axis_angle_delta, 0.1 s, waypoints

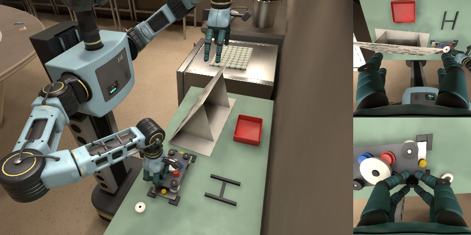R 387 -238 61, 0 0 -100, -6 -100 0, 9, tips 19 -12 131, 19 12 131, -19 12 131, -19 -12 131. L 491 88 402, 0 0 -100, 0 -100 0, 112, tips 19 66 131, 19 -66 131, -19 -66 131, -19 66 131. Base. Camera 637 -611 729, -30 68 -67, 93 37 -5

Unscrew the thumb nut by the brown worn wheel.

right position: 0.0 0.0 0.0; gripper: 0.2; thumb: 0.0 0.6 0.0; index: 0.0 -0.5 0.0; middle: 0.0 -0.5 0.0; ring: 0.0 0.5 0.0
left position: 0.0 0.0 0.0; rotation: -0.78 -0.62 -0.07 0.1
base: 0.1 0.0 0.0
